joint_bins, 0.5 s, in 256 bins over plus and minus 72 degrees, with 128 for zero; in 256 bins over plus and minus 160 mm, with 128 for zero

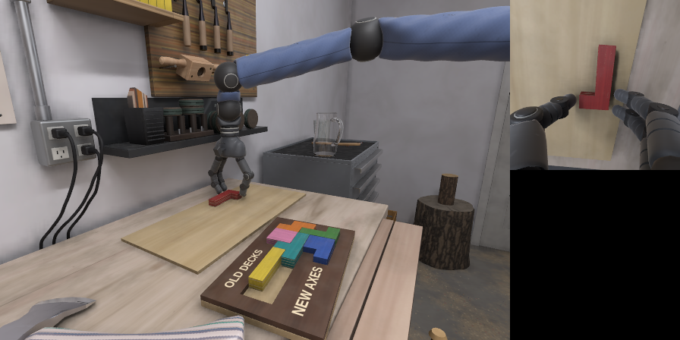R joints 101 26 -116 68 -74 16 134, 956 -248 44, 0 0 -100, 100 -2 0, 64, tips 0 -44 177, 15 42 178, -15 42 178. Torso joints 724. Camera 456 491 329, 47 -85 -24, -88 -48 -2

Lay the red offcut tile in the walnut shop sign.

128 128 128 128 128 128 128 76 128 135 128 128 122 128 128 122 128 128
